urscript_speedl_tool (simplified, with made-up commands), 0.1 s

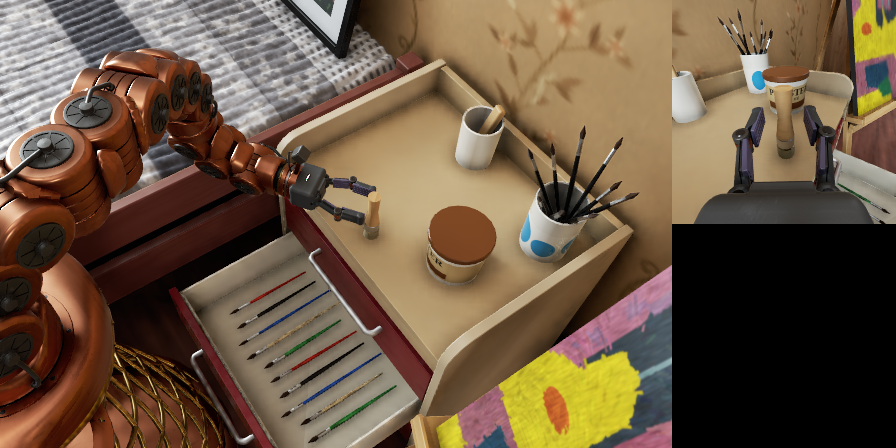R 61 951 692, 93 0 -37, -37 0 -93, 51. Camera 1369, 1 83 56, 100 -1 0

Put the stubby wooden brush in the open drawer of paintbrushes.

speedl(in_tool([-0.003, 0.006, 0.039, -0.03, 0.00, -0.10]), a=5)
rq_move(225)
